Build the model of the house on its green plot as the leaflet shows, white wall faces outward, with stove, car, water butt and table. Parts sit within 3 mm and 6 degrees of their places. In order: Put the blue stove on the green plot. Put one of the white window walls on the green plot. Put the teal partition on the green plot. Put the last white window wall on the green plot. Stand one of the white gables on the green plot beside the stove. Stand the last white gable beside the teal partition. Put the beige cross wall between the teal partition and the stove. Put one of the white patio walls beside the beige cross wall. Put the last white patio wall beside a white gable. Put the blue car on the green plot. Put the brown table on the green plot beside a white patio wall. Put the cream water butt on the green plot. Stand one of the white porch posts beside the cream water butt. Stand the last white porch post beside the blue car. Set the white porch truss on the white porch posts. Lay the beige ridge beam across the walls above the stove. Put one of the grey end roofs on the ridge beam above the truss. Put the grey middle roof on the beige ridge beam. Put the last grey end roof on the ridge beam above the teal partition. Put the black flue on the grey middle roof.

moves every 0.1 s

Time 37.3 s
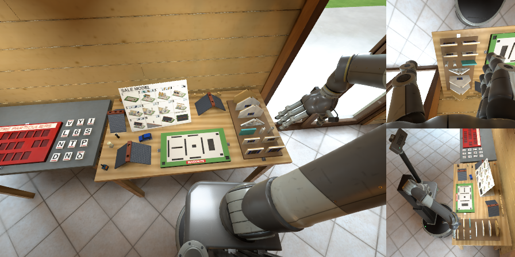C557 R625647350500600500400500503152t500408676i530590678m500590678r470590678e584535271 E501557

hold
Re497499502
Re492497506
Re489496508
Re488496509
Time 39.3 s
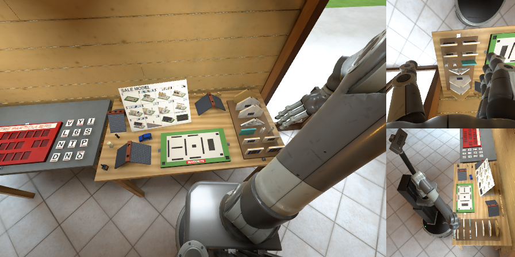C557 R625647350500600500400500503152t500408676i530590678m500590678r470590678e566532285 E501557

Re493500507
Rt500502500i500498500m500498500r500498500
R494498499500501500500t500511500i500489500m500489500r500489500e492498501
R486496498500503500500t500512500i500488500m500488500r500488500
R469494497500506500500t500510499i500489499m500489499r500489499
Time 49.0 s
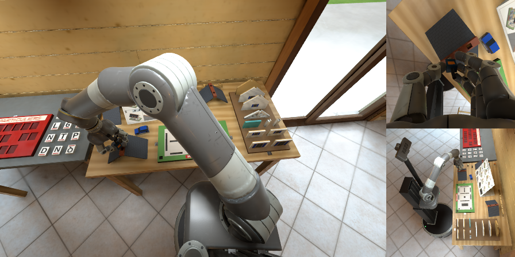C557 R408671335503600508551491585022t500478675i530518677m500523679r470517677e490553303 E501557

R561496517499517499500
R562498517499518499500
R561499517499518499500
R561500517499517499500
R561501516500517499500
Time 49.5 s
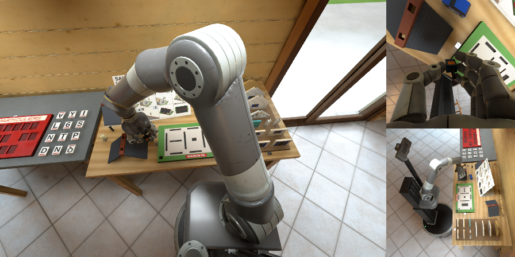C557 R442670344506600505577492563022t500478675i530517677m500523679r470517677e508541300 E501557

R561502516500517499500e526489496
R560504516500517499500e524491498
R560507517500517498500e520494499
R559509517500517498500
R558514516500517499500
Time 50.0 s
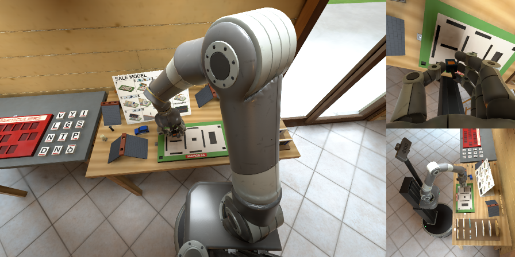C557 R480673354509600503595491531022t500478675i530517677m500523679r470517677e521536299 E501557

R556520515500515499500
R548530513501513499500
R538536510501511499500
R522533506500507499500
R508525502
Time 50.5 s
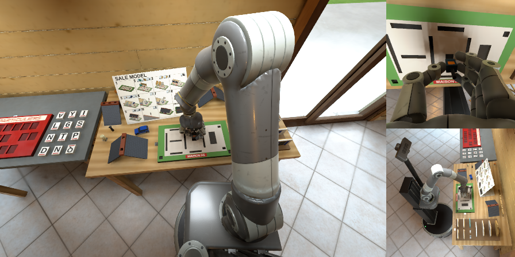C557 R503689360510600500599490509022t500478675i530517677m500523679r470517677e524540308 E501557

R501515500501500499500
R500508500
hold
Rm500492497
hold
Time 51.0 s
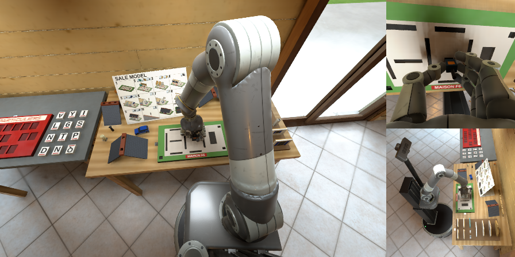C557 R504694360511599501599489509022t500478675i530517677m500523678r470517677e522543311 E501557

hold
R499503500500500498500
R498506500501500496500
R497507500
R499507500500500499500
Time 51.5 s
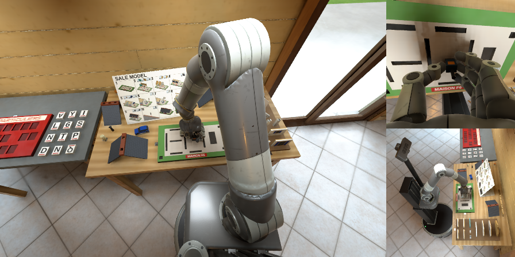C557 R503695360514599502599486509022t500478675i530517677m500523678r470517677e519544312 E501557

R501507500
R500507500
hold
hold
Rt500503499m500494498
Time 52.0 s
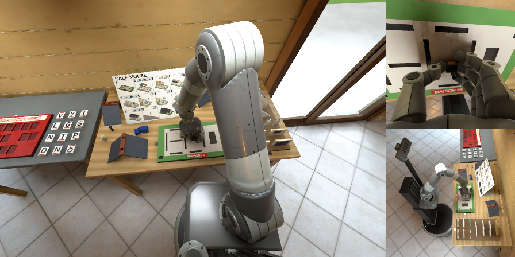C557 R503698360515599501599485509022t500478675i530517677m500523678r470517677e518546314 E501557

Rt500501500m500498500
R500499500t500499500i500501500m500501500r500501500
R501498500t500498500i500503500m500502500r500503500
R501493500t500496500i500504500m500503500r500504500
R500485500t500495500i500505500m500504500r500505500
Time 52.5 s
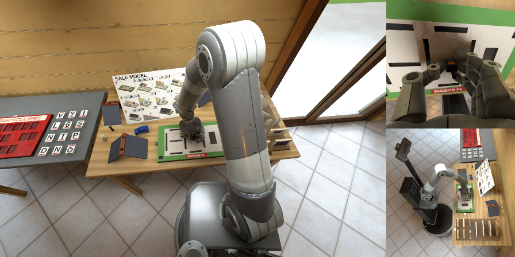C557 R503697360515599501599485509026t500476675i530520677m500525678r470520677e518545313 E501557

R500474500t500492500i500509501m500506500r500509501
R500468500i500509501m500504499r500509501
R500472500
R500481500m500501500e509492491
R500491500
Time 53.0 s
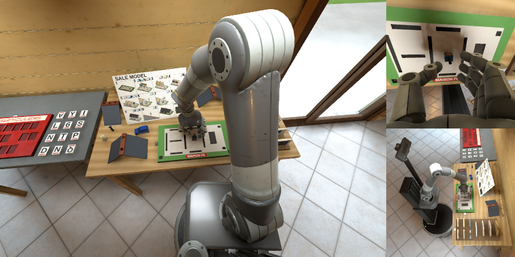C557 R503684360514599502599486509038t500469675i530529677m500530678r470529677e523538304 E501557

Rt500499500
hold
hold
R506497501500502500500t500503501i500497501m500496500r500497501
R515493501500506501500t500502500i500500501m500499500r500500501
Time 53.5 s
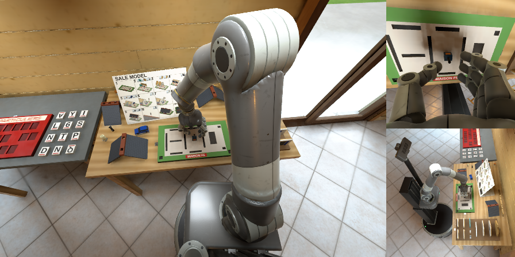C557 R503682360515599501599485508040t500468676i530530678m500531678r470530678e524538304 E501557

R531492502501511502500t500505499i500498500m500497499r500498500
R546493503502516502500t500501500m500499500
R555495504501520502500t500503499i500497499m500498499r500497499
R558497504501521501500t500501500i500498500m500498500r500498500
R559498504501521501500t500502500i500499500m500499500r500499500
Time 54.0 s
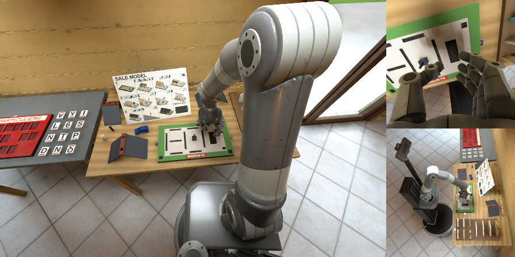C557 R526679362512599500597489480033t500471675i530527678m500528678r470527678e534534300 E501557

R559498504501521501500t500504499i500498500m500498500r500498500
R559499504501522501500t500500501i500499500m500501500r500499500
R558500504501521501500t500503500i500498500m500499500r500498500
R559500504501521501500t500498501i500501501r500501501
R559500504501521501500i500501500r500501500e522505508
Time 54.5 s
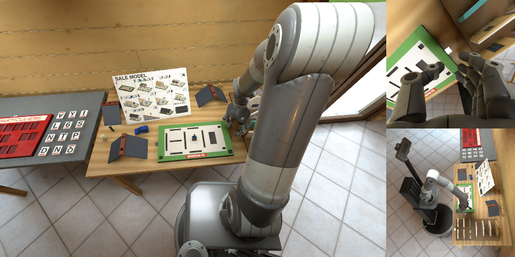C557 R559678364508600498581492442030t500474675i530525678m500527678r470525678e544535302 E501557

R559500504500521501500i500501500r500501500e523507509
R559500504500522501500t500499500e521509511
R558500504500522500500e521510513
R558501504500521500500
R559502504500521500500
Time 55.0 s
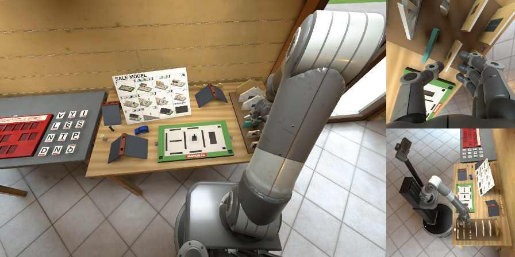C557 R595678366504600495546494412030t500472676i530526678m500526678r470526678e557540308 E501557

R559502504500521500500
R554503504500520500500
R549504503500518500500
R537505502500513500500
R523505501500508500500
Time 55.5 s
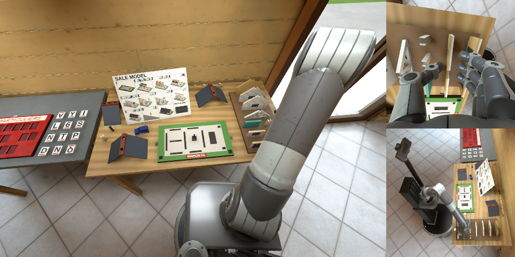C557 R622680367501600493514493401030t500472676i530526678m500526678r470526678e569549317 E501557

R511504501500504499500
R503504500
hold
R500501500
hold
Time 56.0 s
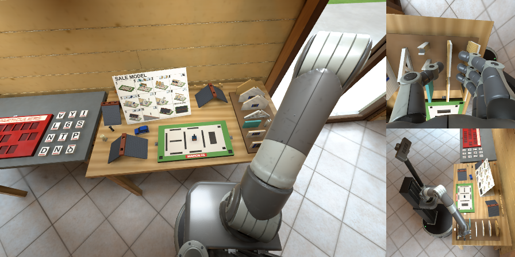C557 R626682367501600493509493401030t500472676i530526678m500526678r470526678e571551318 E501557

hold
R500507500t500504500i500496500m500497500r500496500
R500514500t500505500i500495500m500496500r500495500
R500517500
R500516500t500505500i500495500m500496500r500495500
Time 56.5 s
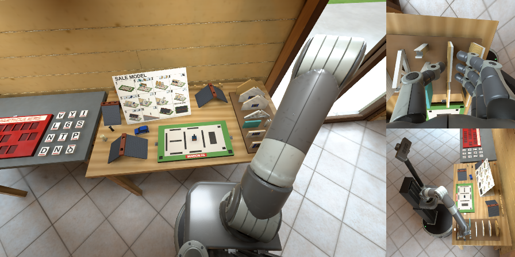C557 R626688367501600493509493401023t500476676i530522678m500522677r470522678e572554320 E501557

R500511499t500505500i500495500m500496500r500495500
R500506499t500505500i500495500r500495500
Rt500505500i500495500m500496500r500495500
R500500500t500505500i500495500m500496500r500495500
Rt500505500i500495500r500495500
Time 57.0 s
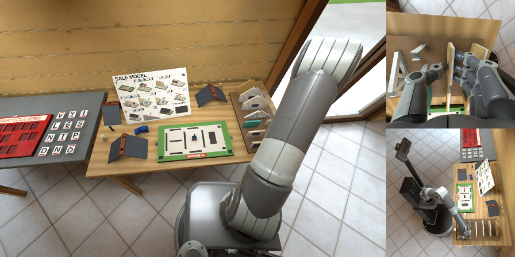C557 R626691367501600493509493401012t500482676i530515678m500517678r470515678e573555322 E501557

Rt500505500i500495500m500496500r500495500
Rt500499500i500499500m500496501r500499500
hold
Ri500500499m500495500r500500499
Rm500494499
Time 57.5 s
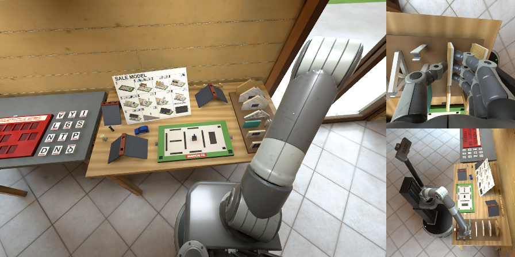C557 R626691367501600493509493401008t500482676i530513678m500513679r470513678e573555322 E501557

Rt500506498i500497499m500497499r500497499
Rt500517493i500492497m500493497r500492497
Rt500526488i500487495m500488495r500487495
Rt500527486i500486494m500486493r500486494
Ri500486494m500485493r500486494
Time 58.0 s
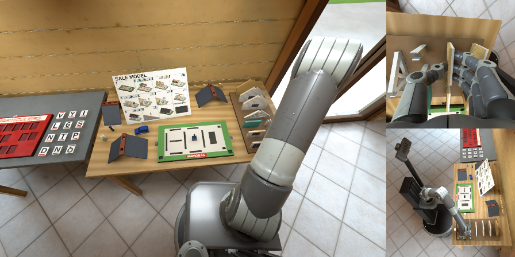C557 R626691367501600493509493401004t500485675i530512677m500512678r470512677e573555322 E501557

R500498500
R500492500t500525487
R499483500e499491491
R496469500500497501500
R491458501500493501500
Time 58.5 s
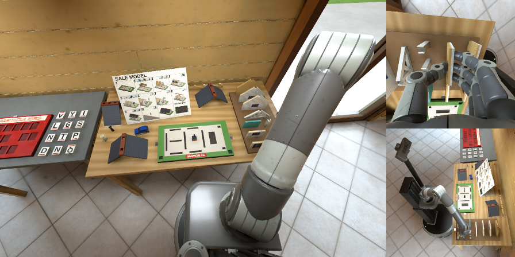C557 R625680367500600493513493401004t500485675i530512677m500512678r470512677e571551318 E501557

R476457503501483501500
R461463504501473502500
R451476504501465502500
R445490505501460502500
R442498506501458502500
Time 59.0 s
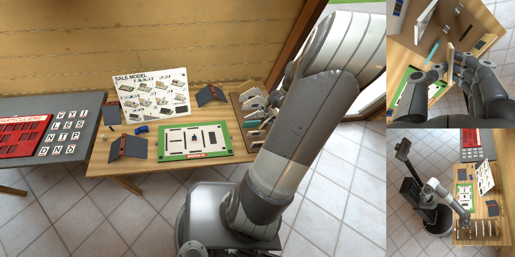C557 R604667370501600496562497421004t500485675i530512677m500512678r470512677e561539305 E501557

R442500506501458502500
R442500505501458502500
R442499505501459502500
R442499506501459502500
R443500505502458501500
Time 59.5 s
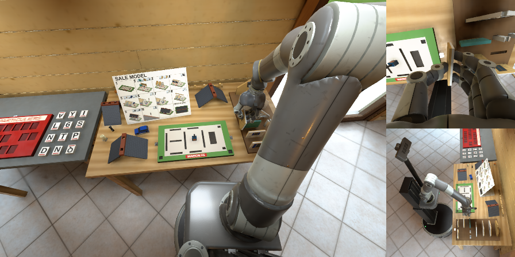C557 R568666373500600499600500500004t500485675i530512677m500512678r470512677e553535299 E501557

R443501505502458501500e493498496
R442500505502459501500e494499499
R442501506502459500500e492500502
R442503506502458500500
R442505505502458500500
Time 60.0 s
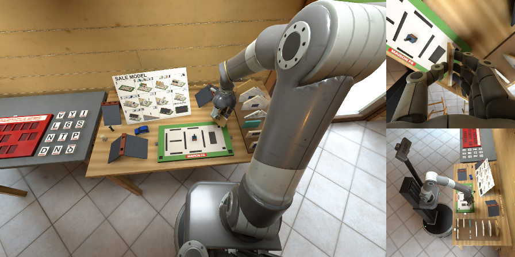C557 R538667377500600503573498568004t500485675i530512677m500512678r470512677e548534300 E501557

R443507505502459499500
R443511505502459499500
R445515505502460499500
R453523504502466499500
R463529504502474499500
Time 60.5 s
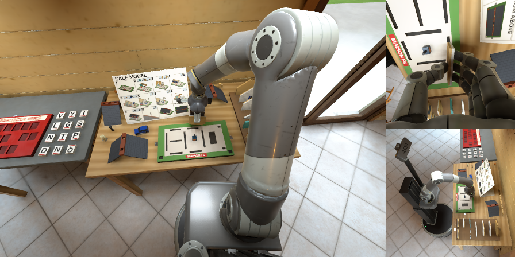C557 R506677380500600506501494600004t500485675i530512677m500512678r470512677e542540310 E501557

R478527502501484500500
R492520500501494500500
R500512500
R501507500
hold
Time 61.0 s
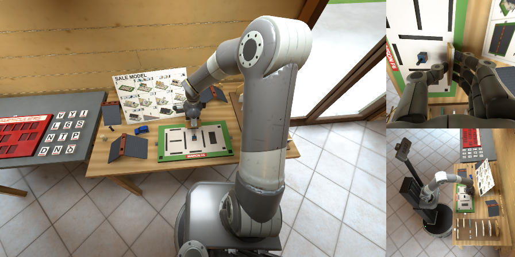C557 R502685380500600507490493599004t500485675i530512677m500512678r470512677e539545318 E501557

hold
hold
hold
R500503500502500501500
R500505499503500501500
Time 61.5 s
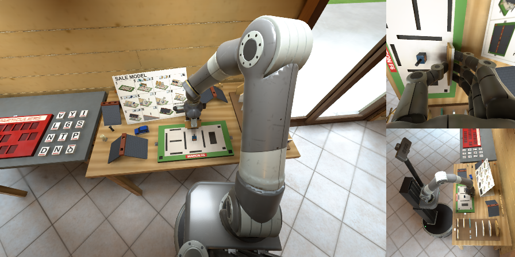C557 R502686380499600509491491599004t500485675i530512677m500512678r470512677e539545317 E501557

R500506498502500500500
R500507500
R501507500
R501506500
hold
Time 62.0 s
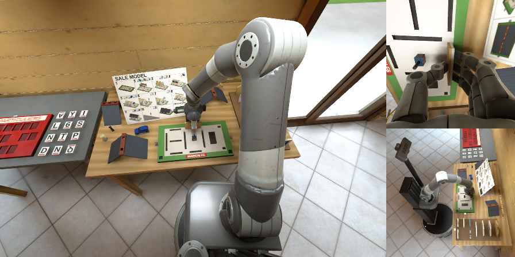C557 R502690380499599510491490599004t500485675i530512677m500512678r470512677e538546319 E501557

R500501500
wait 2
Rt500513495i500492497m500492497r500492497
Rt500500499i500499500m500499500r500499500
R500499500t500498500i500501500m500501500r500501500
Rt500498500i500503500m500503500r500503500
Rt500498500i500504500m500504500r500504500
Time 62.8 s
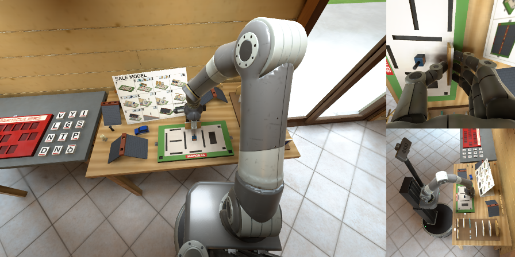C557 R502690380499599510491490599008t500482676i530513678m500513678r470513678e538546319 E501557

Rt500493500i500509500m500510500r500509500
hold
R500497500
R500490500t500495500i500506500m500506500r500506500
R505483500t500496500
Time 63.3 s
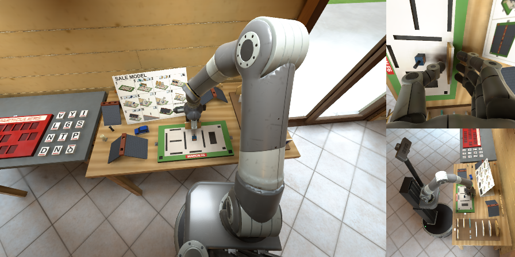C557 R502689380499599510491490599024t500475676i530522678m500523678r470522678e538545317 E501557

R518477500
R533477501
R548485502e527491486
R556493502e530495490
R559498502499500500500
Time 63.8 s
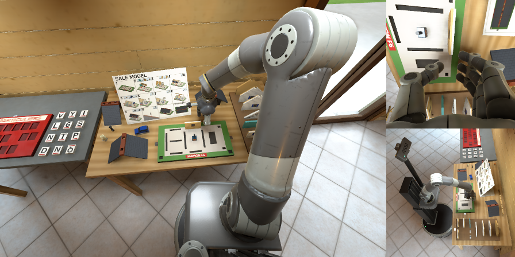C557 R522679381499599510491490599031t500472676i530526678m500526678r470526678e550539309 E501557

R560499502
R560499502
R560500502
R559500502
R559500502499501499500
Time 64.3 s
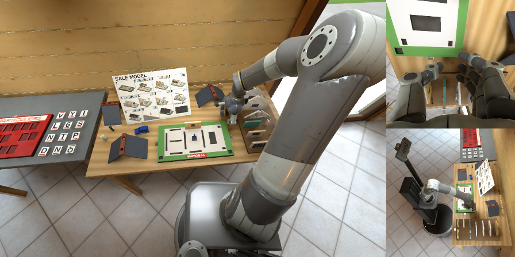C557 R556678381498599510490490599031t500472676i530526678m500526678r470526678e564540305 E501557

R559501502
R558503502499500500500
R555504501
R548505502
R533505501e517509500
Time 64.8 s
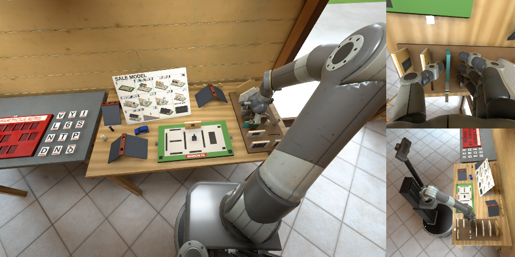C557 R587680382498600508491492599031t500472676i530526678m500526678r470526678e577544304 E501557

R519505500e511506500
R509505500e505504502
R503504501e501502502
Re500501501
hold
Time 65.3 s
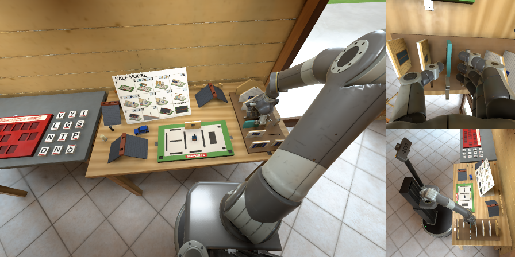C557 R592682382499600508491492599031t500472676i530526678m500526678r470526678e581546305 E501557

hold
hold
R499508499t500505500i500496500m500494499r500496500
R499515499
R500518500t500505500i500496500m500494500r500496500
R500516500t500505500i500496500m500495500r500496500
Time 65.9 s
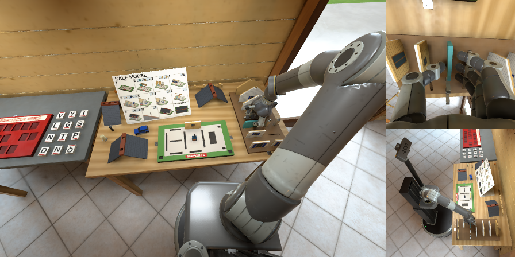C557 R592687382499600508491492599022t500476676i530522678m500521678r470522678e582549307 E501557

R499511500t500505500i500496500m500496500r500496500
R499506500t500505500i500496500m500495500r500496500
Rt500505500i500496500m500495500r500496500
Rt500505500i500496500m500495500r500496500
Rt500505500i500496500m500495500r500496500
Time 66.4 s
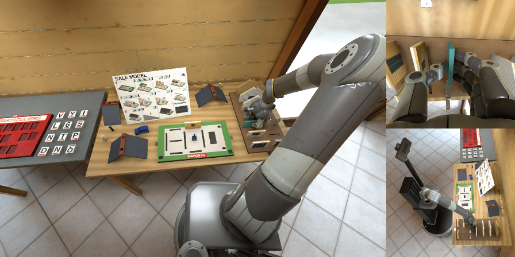C557 R592691382499600508491492599009t500482676i530517678m500514678r470517678e583550309 E501557

Rt500502500i500496500m500498500r500496500
Rt500500499i500496500m500500499r500496500
Rt500499499i500495500m500500499r500495500
R500499500t500508497i500498499m500495498r500498499
R500492500t500519492i500494497m500490497r500494497
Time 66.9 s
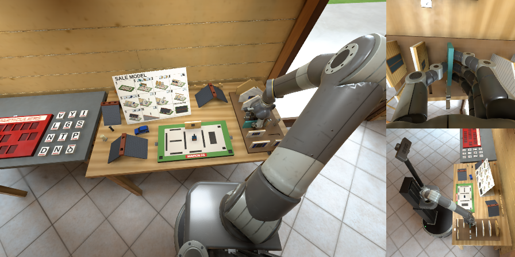C557 R592690382499600508491492599008t500482676i530512678m500513678r470512678e583550309 E501557

R499483500t500528487i500490495m500486495r500490495
R490470497t500527486i500488494m500485494r500487494
R479460495
R464462492t500525487i500487494
R451471490
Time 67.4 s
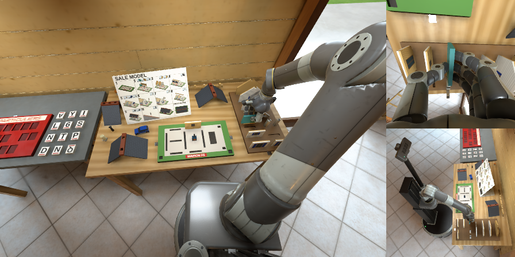C557 R583674380499600509491491599004t500486675i530513677m500513678r470513678e574540300 E501557

R445480488i500487495
R442487487499500500500
R441492487
R441495488e480492493
R441497488
